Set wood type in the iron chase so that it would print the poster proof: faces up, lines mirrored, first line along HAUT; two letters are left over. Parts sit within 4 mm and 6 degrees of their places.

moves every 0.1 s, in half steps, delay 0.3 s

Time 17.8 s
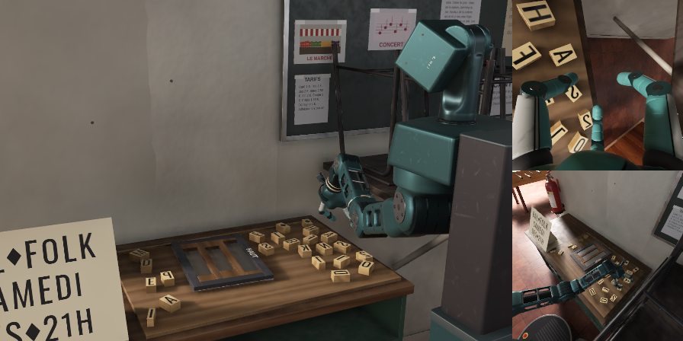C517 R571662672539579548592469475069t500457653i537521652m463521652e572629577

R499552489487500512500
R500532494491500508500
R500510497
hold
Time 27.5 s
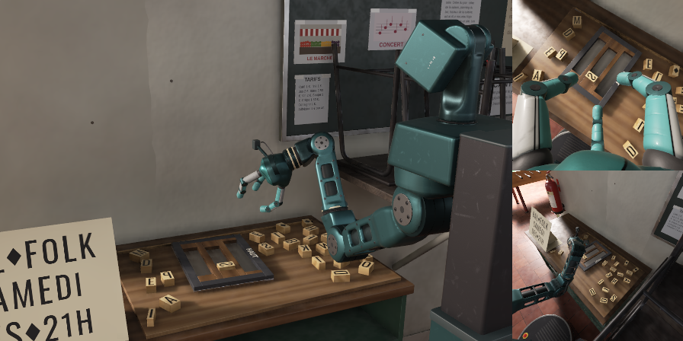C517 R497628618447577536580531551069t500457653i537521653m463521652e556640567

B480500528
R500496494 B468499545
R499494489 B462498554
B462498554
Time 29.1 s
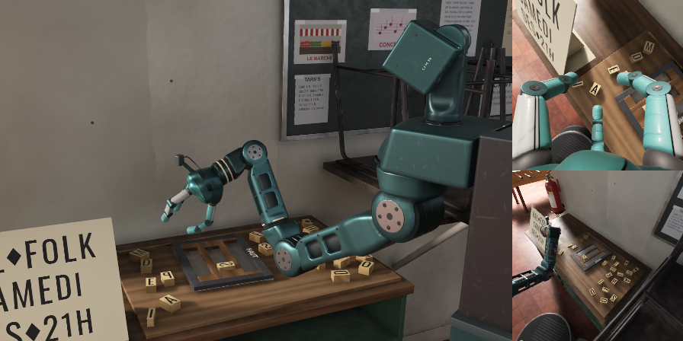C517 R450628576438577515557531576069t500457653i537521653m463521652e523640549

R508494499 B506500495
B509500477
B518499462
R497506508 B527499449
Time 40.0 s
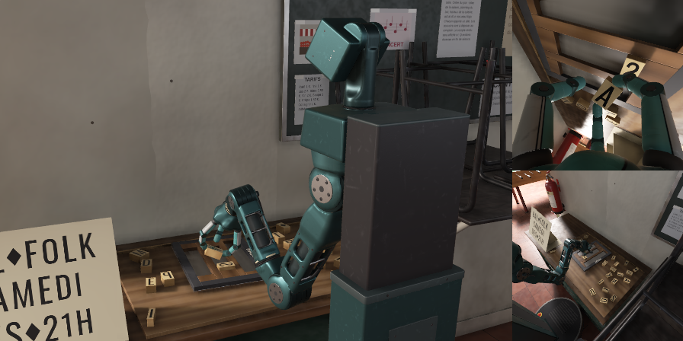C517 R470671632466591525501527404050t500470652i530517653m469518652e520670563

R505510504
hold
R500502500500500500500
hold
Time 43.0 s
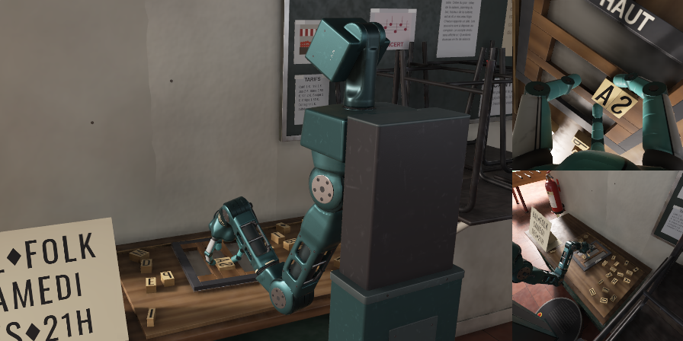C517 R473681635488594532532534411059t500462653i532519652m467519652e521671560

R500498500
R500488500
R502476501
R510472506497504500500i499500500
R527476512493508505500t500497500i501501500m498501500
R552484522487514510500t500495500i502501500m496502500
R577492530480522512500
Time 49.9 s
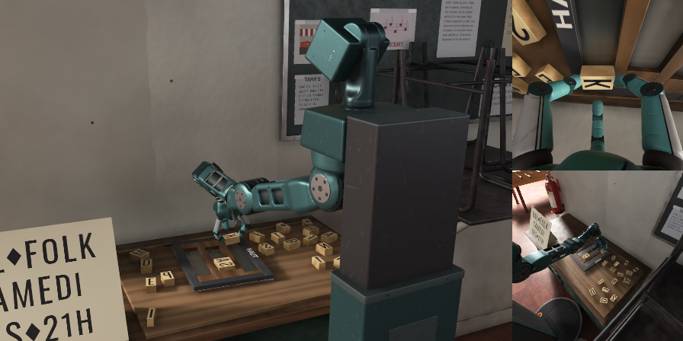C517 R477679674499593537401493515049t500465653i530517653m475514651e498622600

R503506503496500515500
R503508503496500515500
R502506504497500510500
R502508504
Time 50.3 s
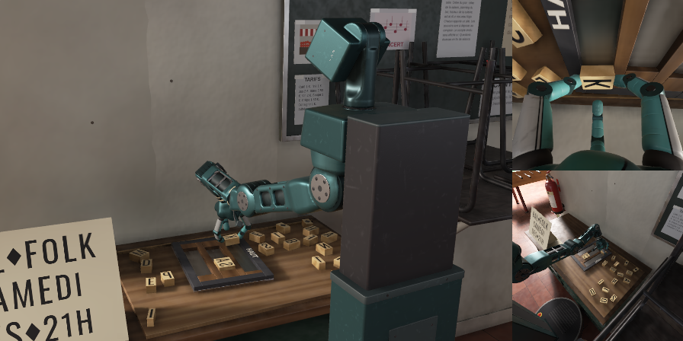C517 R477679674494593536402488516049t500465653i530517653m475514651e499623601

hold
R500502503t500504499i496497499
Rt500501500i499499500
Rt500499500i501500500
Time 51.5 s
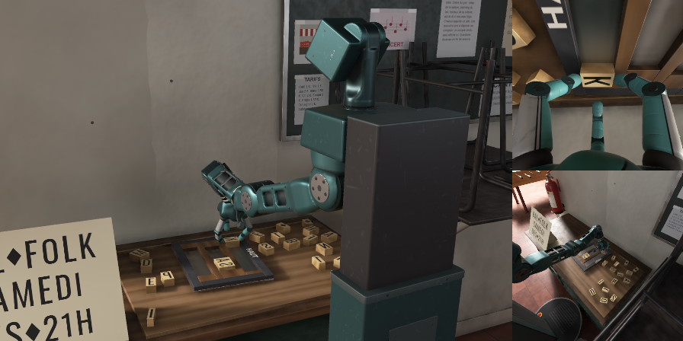C517 R477681675489593534403482516055t500462653i532518653m472516651e501624602

Ri503502501
hold
Rt500498501
hold
R500500500t500501500i499500500m497502501
R500490500t500504499i495497499m501500500
R500478503
R505472507502508507500t500502500i499500500m497502501
R513472513504518514500t500497500i504502500m494503501
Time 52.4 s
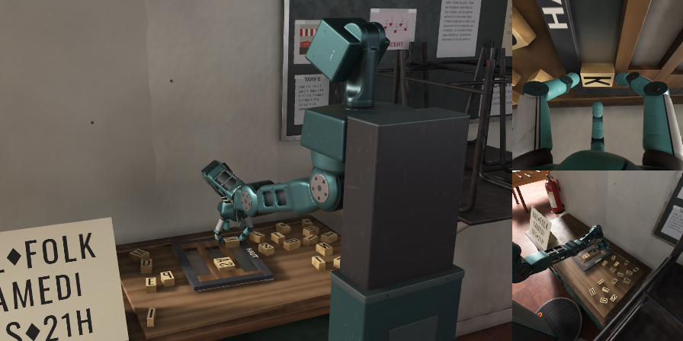C517 R477680675489593534403482516060t500459653i534520653m470517652e501624602

R525482523505534522500t500494501i507504501m492505501
R535488537506552534500t500495500
R545490543508566543500i503502500
R551490542506574549500
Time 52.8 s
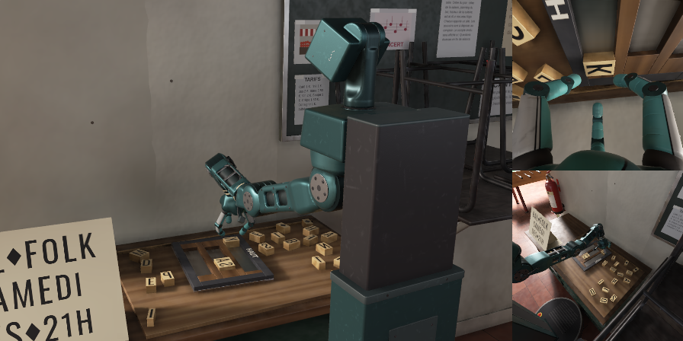C517 R479675677485592537406475525060t500461652i533519652m467519652e503624603

R553494536501576552500
R554494532496578554500
R554496526491576555500
R555496522487574557500
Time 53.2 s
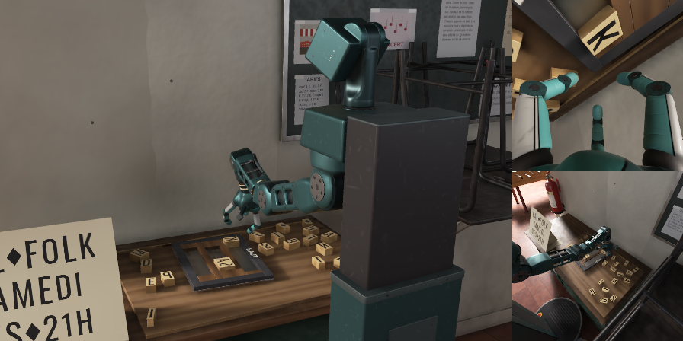C517 R488673686479584550443448563069t500457652i537521653m463521653e513625607

R556498518484574557500
R557500516480574556500
R557500516475572555500
R560500516472572555500
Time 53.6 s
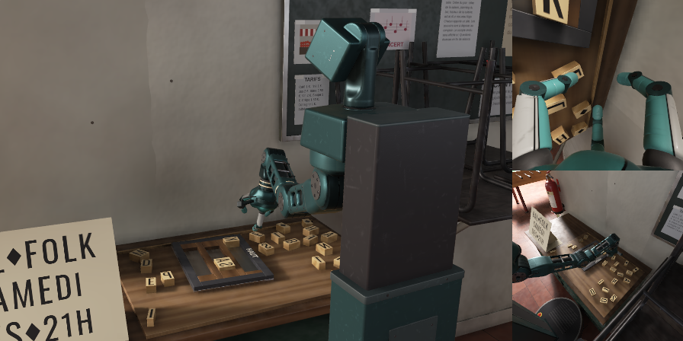C517 R500671692476579557510444582069t500457652i537521652m463521653e526628610

R560500516471572554500
R558500517469570552500
R560500519469570552500
R560500519469570552500
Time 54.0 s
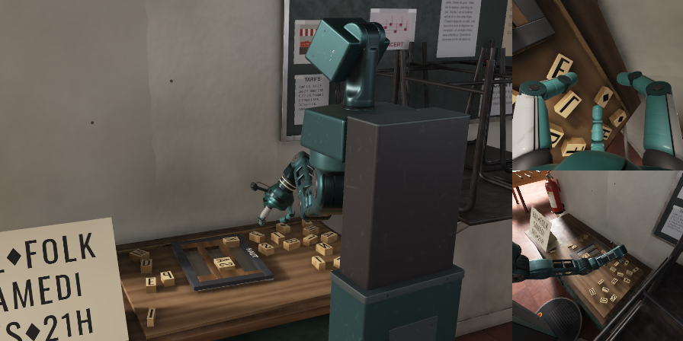C517 R513672696475580555570476567069t500457652i537521652m463521653e540631611

R560502516468572554500
R560502516466572553500
R562506513468570551500
R561512512469570550500
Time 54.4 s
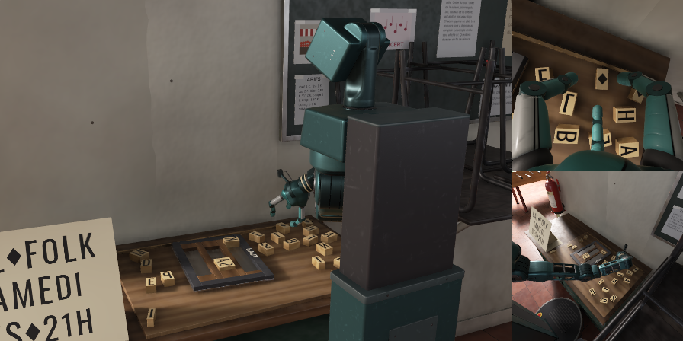C517 R526672700471582549595521521069t500457652i537521652m463521653e551631610

R555514509473564548500
R547510506478554542500
R534508503484538528500
R519504503492524516500
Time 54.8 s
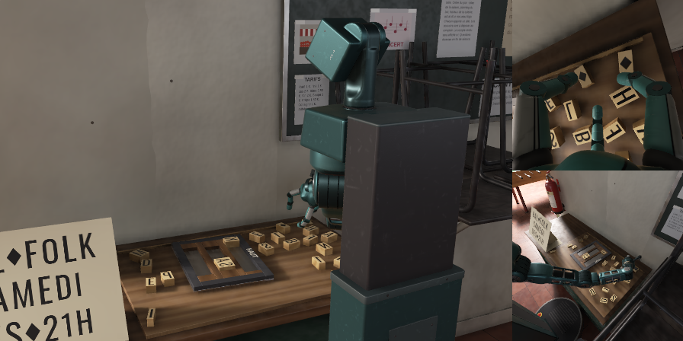C517 R539673703464582545576554463069t500457652i537521652m463521653e558636606

R509502502496512507500
hold
R500500500
hold
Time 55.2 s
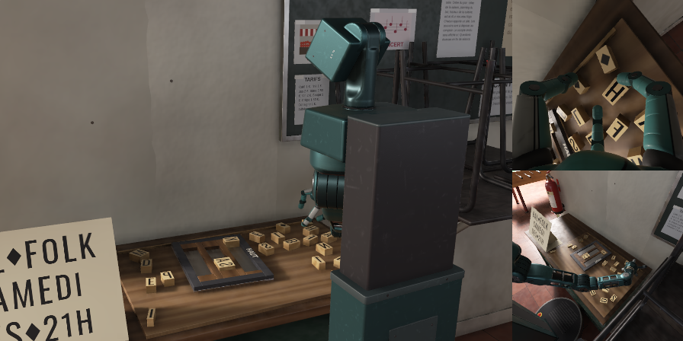C517 R545675703460579546552561440069t500457652i537521652m463521653e561641603

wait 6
R498510499
R500522497502500501500
R501530496
R503530497
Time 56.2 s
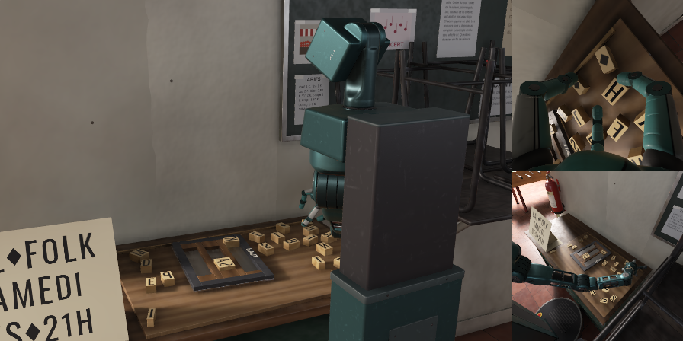C517 R545675704460579546552561440069t500457652i537521652m463521653e561641602

R501522498
R500514500t500502500i498499500m502499500
R500508500t500508500i493496500m507496500
Rt500512500i490494500m510494500
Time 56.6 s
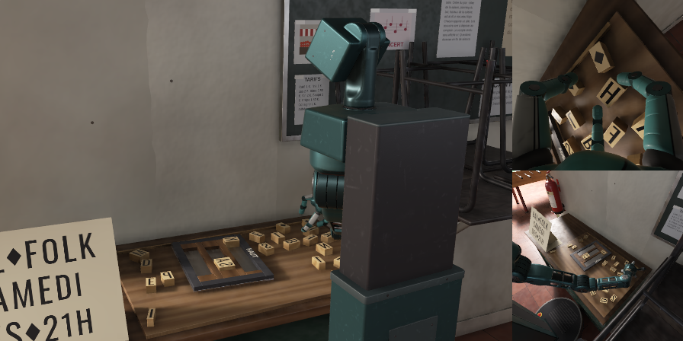C517 R545680703459578547551562441069t500457652i537521652m463521653e561642602

Rt500501500i498499500m502499500
R500500500t500503500i495497499m505497499
Rt500500499
Rt500505499i494496498m506496498
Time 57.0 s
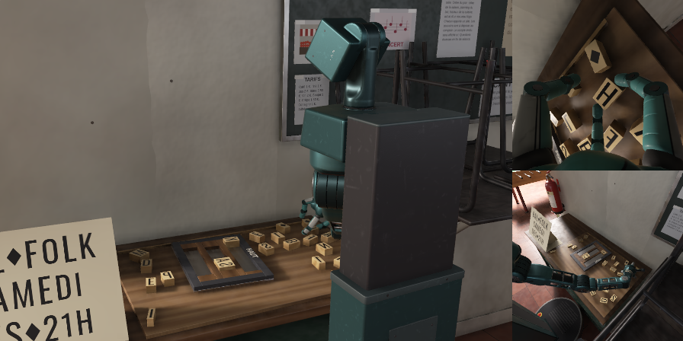C517 R545682703459579547551562441061t500461652i534519653m466519653e561642602

hold
Ri495497499m505497499
hold
hold
hold
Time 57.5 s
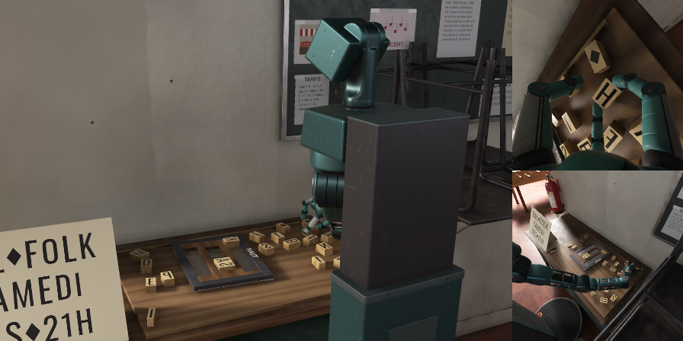C517 R545682703459579547551562441052t500468651i530517652m470518652e561642602

R500498500
R500486500e500484500
R500468500e500466500
R500454500e500456500
R498450499e500458500
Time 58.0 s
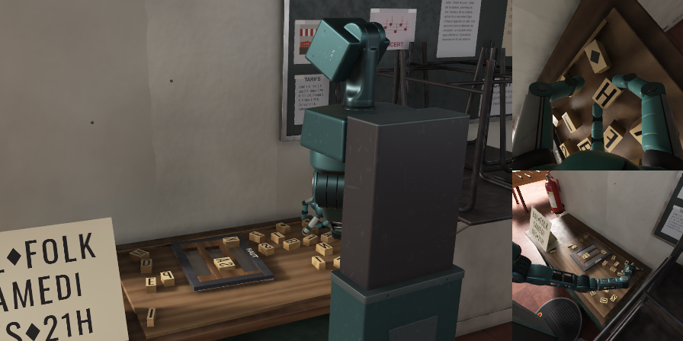C517 R545682703459579547551562441052t500468651i530518652m469518653e561642602

R498450499e500460500
R500460500e500458500
R500474500e502460501
hold
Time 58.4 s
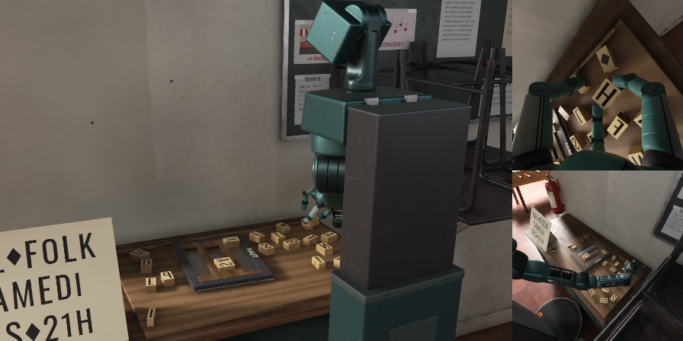C517 R545672703459578547551562441052t500468651i530518652m469518653e561634602

hold
hold
hold
hold
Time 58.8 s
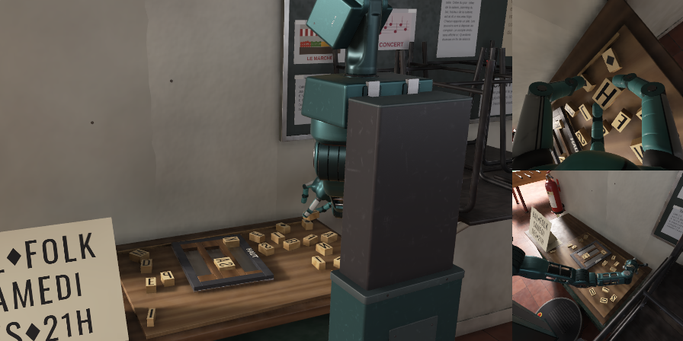C517 R545667703459578547551562441052t500468651i530518652m470518653e561626602

hold
R494500498502492494500
R485500493507482485500
R472500487515466473500
R461500481521450463500
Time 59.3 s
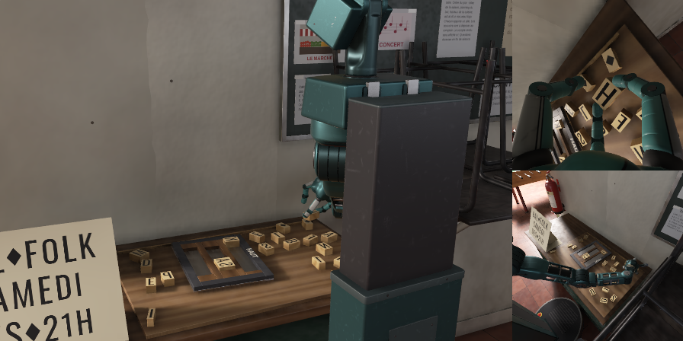C517 R545667703459579547552562441052t500468651i530518652m470518653e561626602

R453498479527436455500
R444498477530428452500
R441500474531424450500
R441500474531422450500
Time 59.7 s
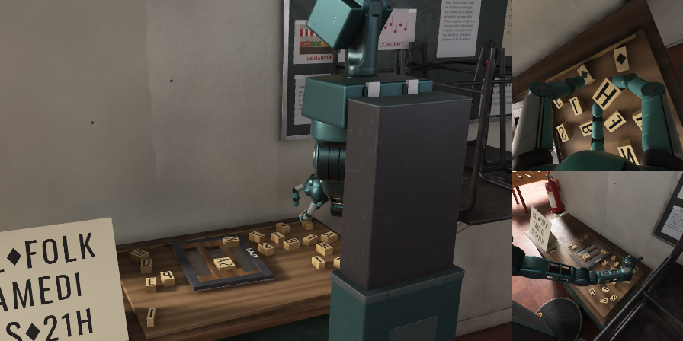C517 R539668700464581546579553468052t500468651i530518652m469518653e559625603

R442500475531420450500
R443502478530420452500
R444502480528422451500
R444504480527422449500
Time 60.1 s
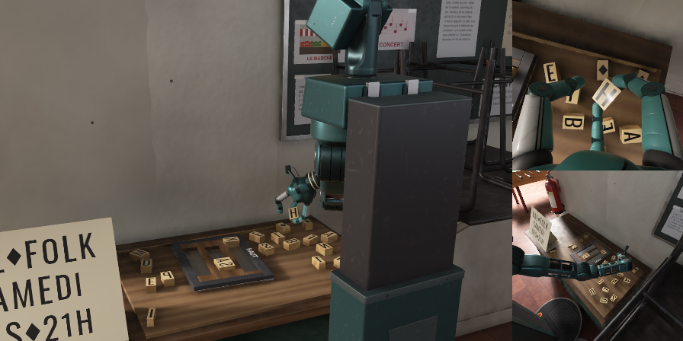C517 R526668694469583547594519530051t500468651i530518652m469518653e553622606

R444504480527422449500
R444504480524420450500
R446502481524420450500
R446500481524420450500
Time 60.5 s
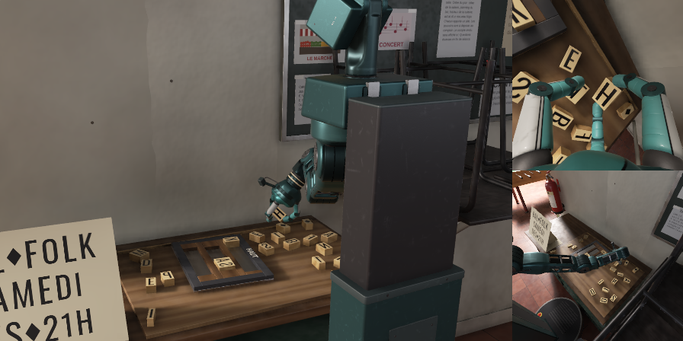C517 R514669690471583548559476577051t500468651i530518652m469518653e544618610

R445502478524420450500
R445502478523420451500
R444502477523420451500
R444502477523418451500
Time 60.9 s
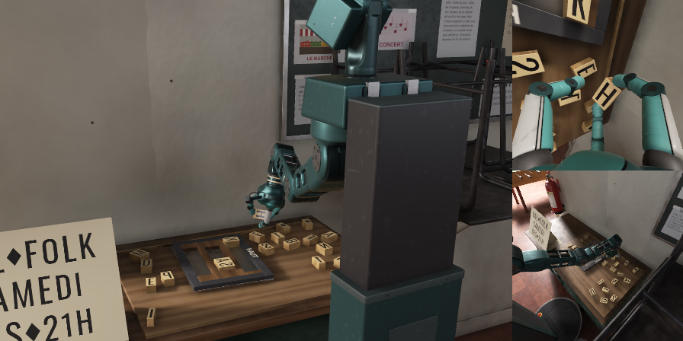C517 R502669685474584547493450586051t500468651i530517652m469518653e530617609

R445502475523418451500
R446502474523420451500
R446502474524420450500
R448500475524418450500
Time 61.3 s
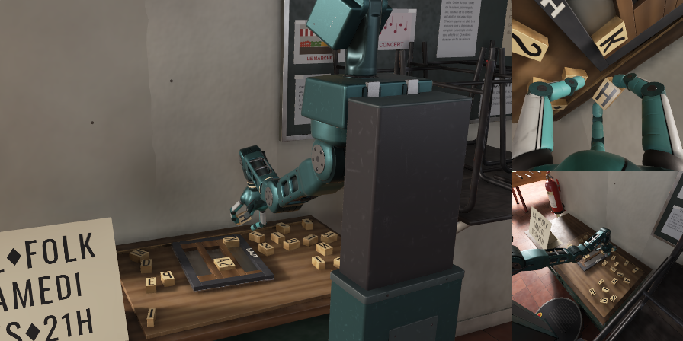C517 R490670680476585546429452552051t500468651i530518652m470518653e518622603

R449498473524418450500
R449496473523420451500
R448498472521422450500
R448498472522420448500
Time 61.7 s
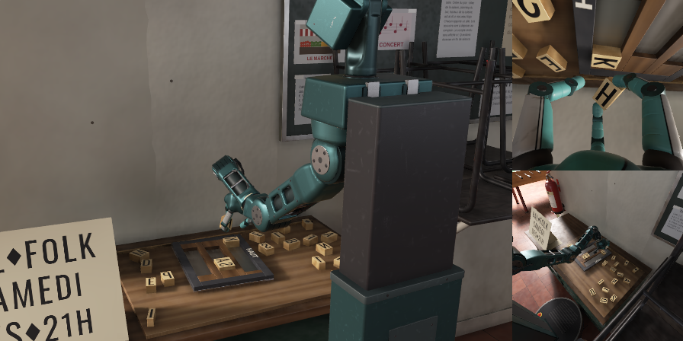C517 R479670674478585547402481490051t500468651i530518653m470518653e509630592

R448500469521420447500
R446502468519422446500
R443504468519422446500
R442506467519422446500
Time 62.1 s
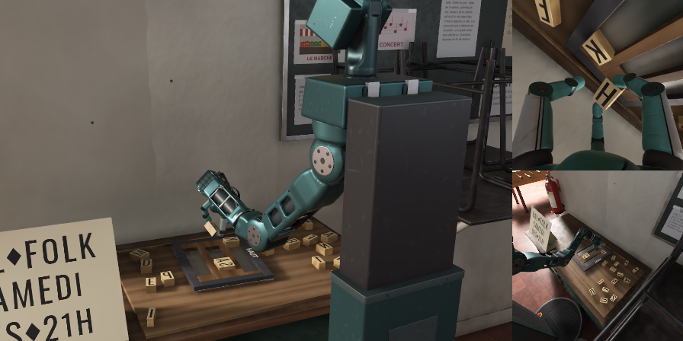C517 R468669668482585549426522436051t500468651i530518653m470518653e506639580

R443508468524426447500
R445508472523432451500
R455506478519448461500
R467506486517462473500
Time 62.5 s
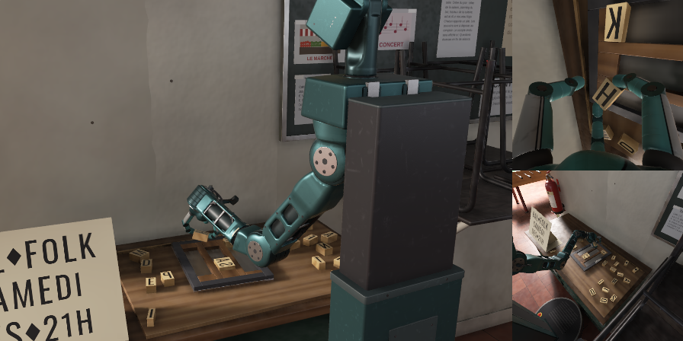C517 R455670661488584553488552415051t500468651i530518653m470518653e506645571

R484510492510478485500
R495510496504492495500
R500506500
R500502500
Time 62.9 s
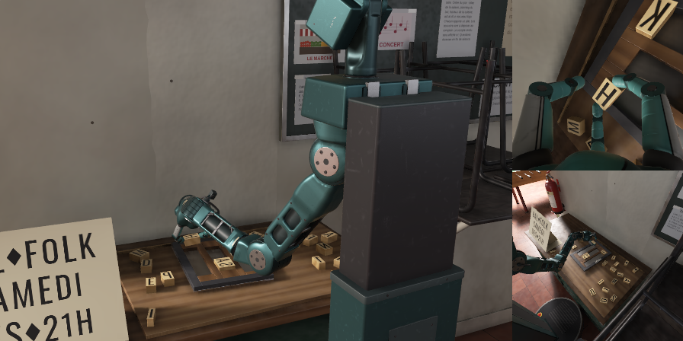C517 R447672657489579561532561427051t500468651i530518653m470518653e507648566

hold
hold
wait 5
R499510502
R499518502497498500500
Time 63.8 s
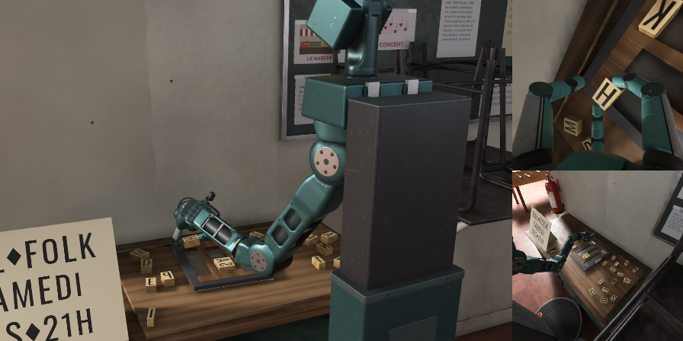C517 R446673657489578561533561428051t500468651i530518653m470518653e508649565

R500522500
R500520500
R498514499
R497504500499500502500
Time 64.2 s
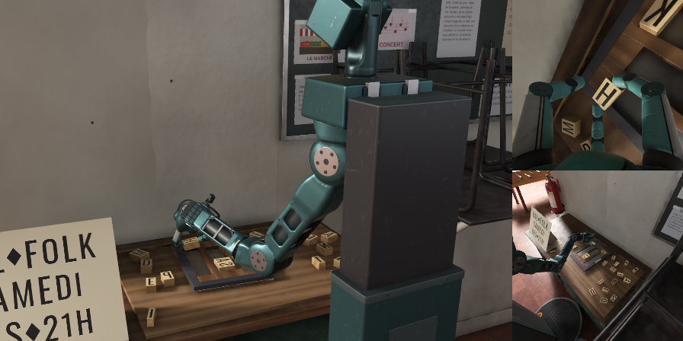C517 R446675657488579560534560428051t500468651i530518653m470518653e508649566

R499502502498500506500
R500502503497500510500
R503506503496500515500
R503508503494500516500
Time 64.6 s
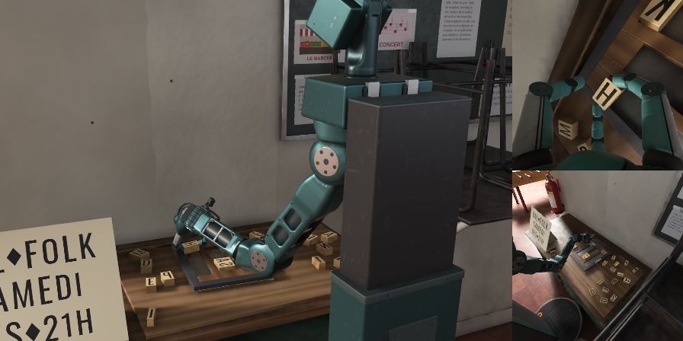C517 R446678657488579560534560428051t500468651i530518653m470517653e508649566

R503508503495500512500
R500508503
R499504504
hold
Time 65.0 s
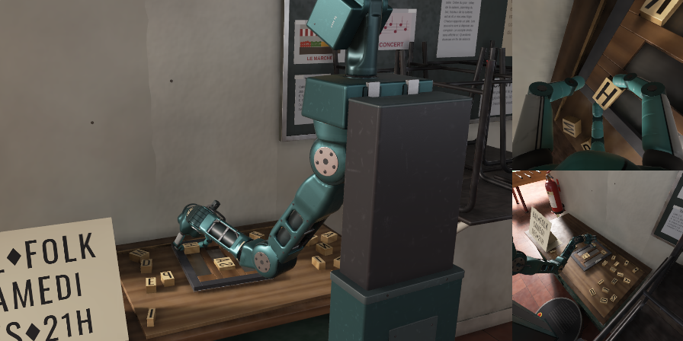C517 R447679657481580557528561425051t500468651i531518653m470517652e510650566

Rt500498500i496498499m503498499
Rt500496501i500500499m499500500
R500500500t500494501i502501500m497502500
Ri502501500
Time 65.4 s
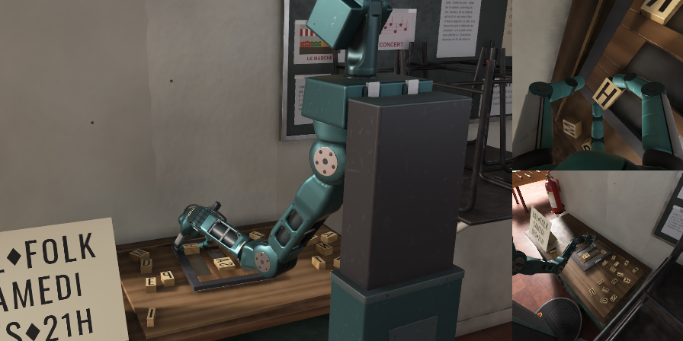C517 R447680658479580557527560425051t500468651i531518653m470517653e511650566

Rm497502500
Rm499501500
Ri501501500
hold
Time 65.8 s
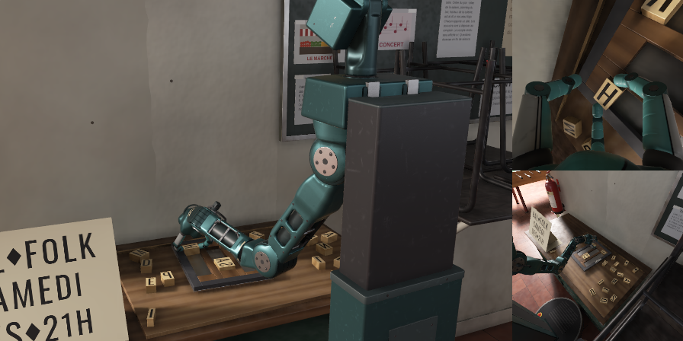C517 R446680658479580557527561425058t500463652i532519652m468519653e510650566

hold
Ri501501500
hold
R502502501
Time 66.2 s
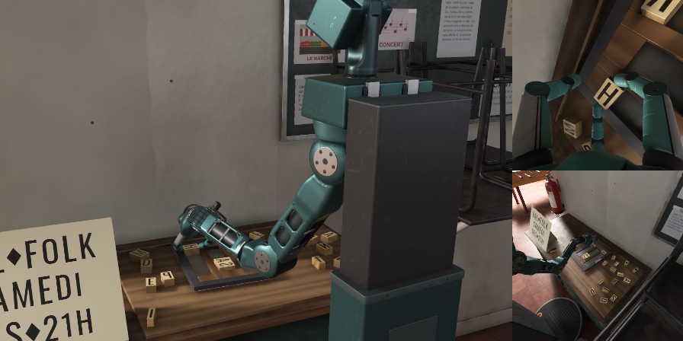C517 R446680658479580557527561425059t500462652i533519652m467519653e510650566

hold
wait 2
R500488500
R500476500500502500500
R498470499496508505500
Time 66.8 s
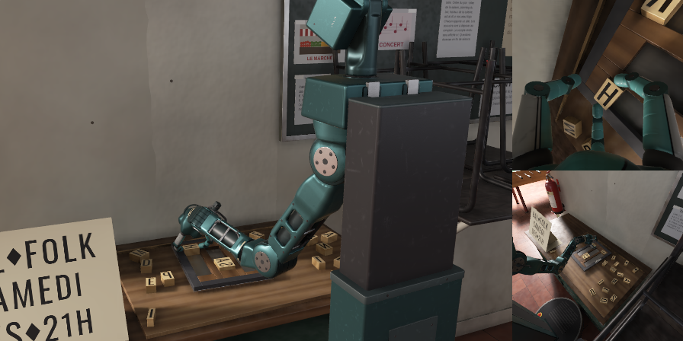C517 R447680658479580557527561425059t500462652i533519652m467519653e511650566

R497476495490516512500i499500500
R494482492481530523500
R492488491473544535500
R489486491471558544500
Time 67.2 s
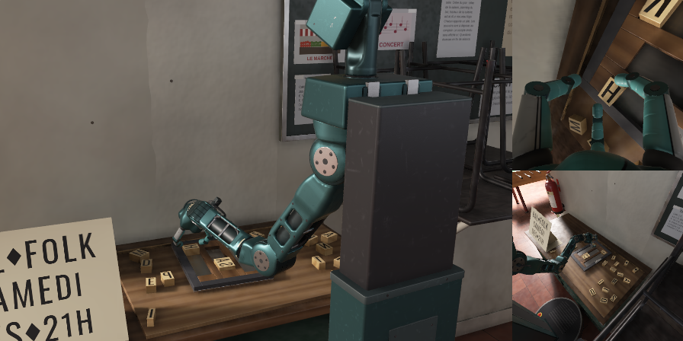C517 R447675658479580556522559423060t500462652i534519652m467519653e510649567

R486484491469570550500
R482482493469574552500
R481486495472574552500
R480490493472574549500
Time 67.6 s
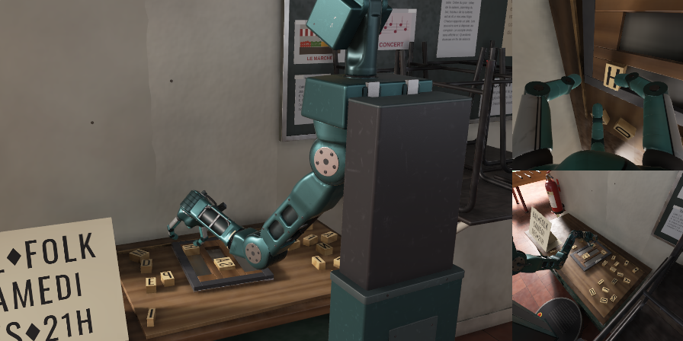C517 R445672656474584548476542413059t500462652i533519652m467519653e505645569

R478494492469576550500
R479496491467578548500
R481500489467576546500
R482500487467578546500
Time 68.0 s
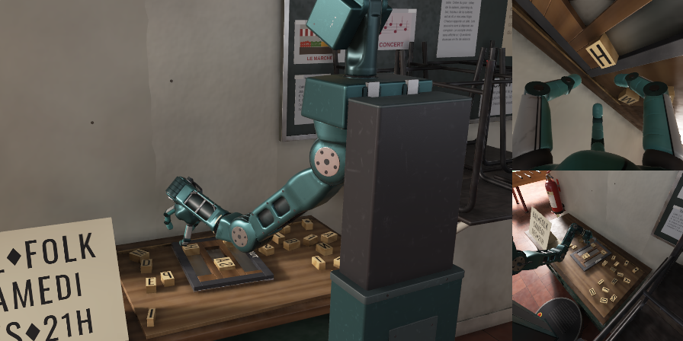C517 R440670654467583545422504437059t500462652i533519652m467519653e496636574

R483502489467578543500
R483502489468578541500
R483500489468580541500
R483500489468580541500
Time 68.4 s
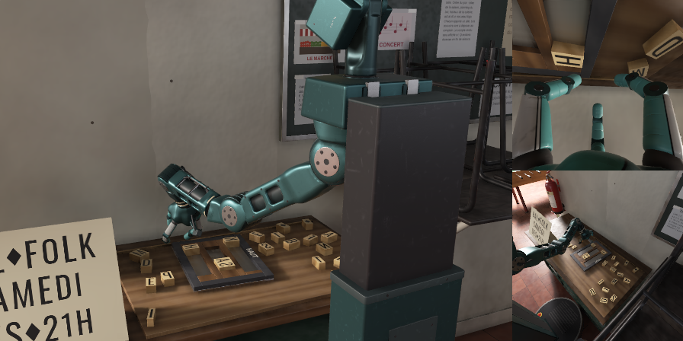C517 R436670651465582545407464494059t500462652i533519652m467519653e490625580

R482500490471582541500
R480500493471582541500
R475498495473582542500
R473500495473582542500
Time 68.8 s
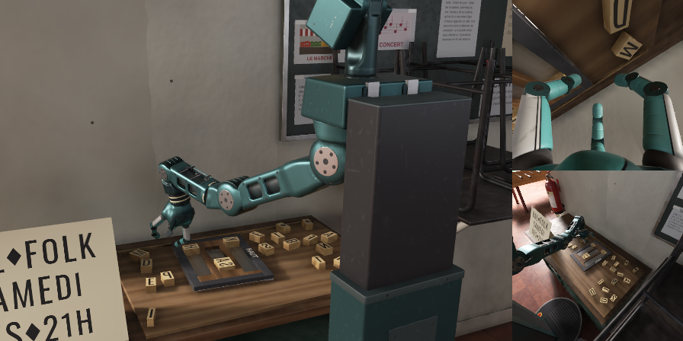C517 R432670649468583546437445554059t500462652i533519652m467519653e488617586

R471500494474582544500
R470498496474582544500
R470498496473580542500
R470498496473580542500
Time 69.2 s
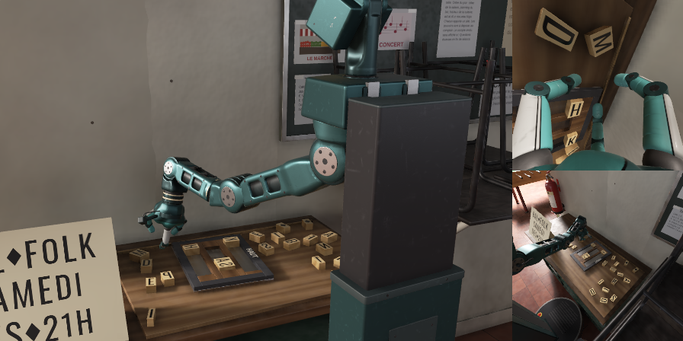C517 R427670647472583548500450587059t500462652i533519652m467519653e489616588

R470500496471582544500
R473502495471580544500
R477504496470580543500
R480506499467580543500
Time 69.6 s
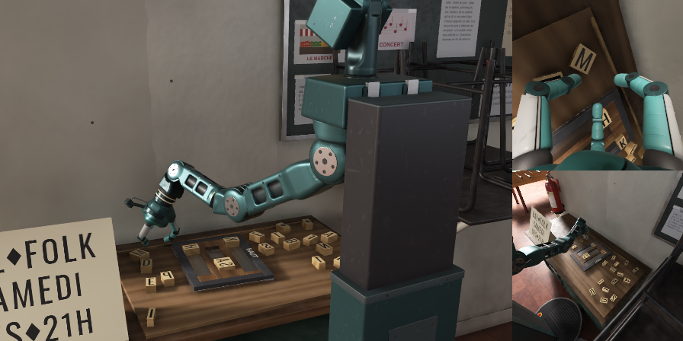C517 R420670646476585546563478574059t500462652i533519652m467519653e491621586

R482510500465578541500
R480516502463576542500
R477518502464574543500
R476516504467566543500
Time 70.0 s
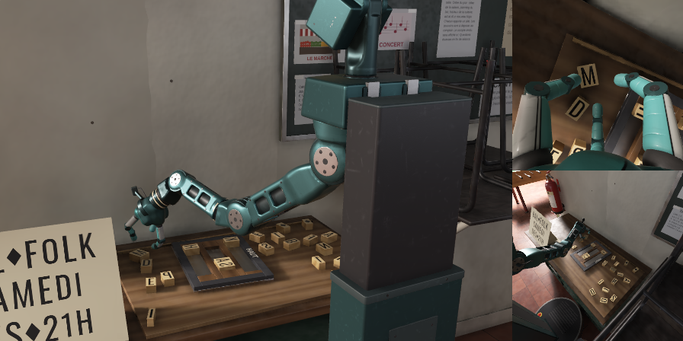C517 R415671645475589539596516524059t500462652i533519652m467519653e494628582

R476514504470554540500
R482508503478536529500
R486504501489520519500
R493502499495510509500
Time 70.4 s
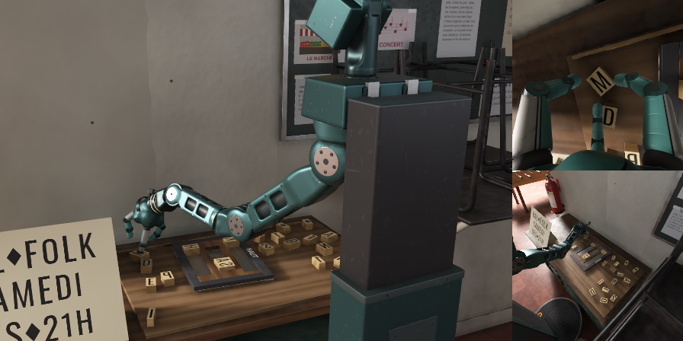C517 R410674646465589530584544467059t500462652i533519652m467519653e494631579

hold
hold
hold
hold
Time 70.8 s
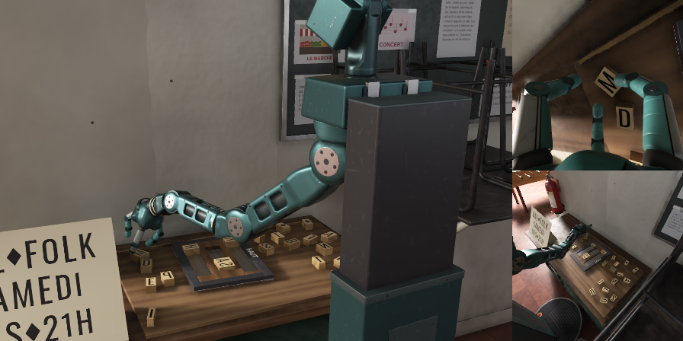C517 R407675646459587528572550452059t500462652i533519652m467519653e493632578

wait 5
R500498503
R500496503
R501496511
R502498517
R503498513
hold
